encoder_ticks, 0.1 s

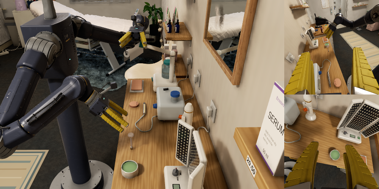R joints -20 59 34 140 -155 93 -11, 440 -494 219, 73 -2 -68, 13 -98 16, 76. L joints 59 33 -44 121 -89 68 -45, 449 -24 386, -17 -94 -29, -98 18 -2, 110. Camera 547 -1266 801, -3 86 -50, 100 3 -2
1820,2716,2433,3641,288,3110,1924,76,2724,2426,1547,3427,1030,2824,1538,110

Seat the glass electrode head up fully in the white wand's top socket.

1886,2793,2302,3649,295,3178,2016,70,2724,2426,1548,3427,1030,2824,1538,110
